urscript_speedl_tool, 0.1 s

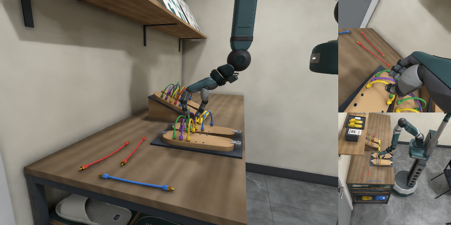R 87 177 708, -17 99 -1, -96 -16 25, 20, tips 15 29 125, 24 64 126, 7 65 125. Base. Camera 307, 0 25 97, 100 -1 0

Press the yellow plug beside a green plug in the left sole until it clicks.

speedl(in_tool([-0.054, -0.003, -0.005, -0.11, 0.29, 0.58]), a=5)
rq_move(202)
set_thumb([0.000, 0.000, 0.000])
set_index([0.000, 0.000, 0.000])
set_middle([0.000, 0.000, 0.000])
set_base([0.000, 0.000, 0.00])
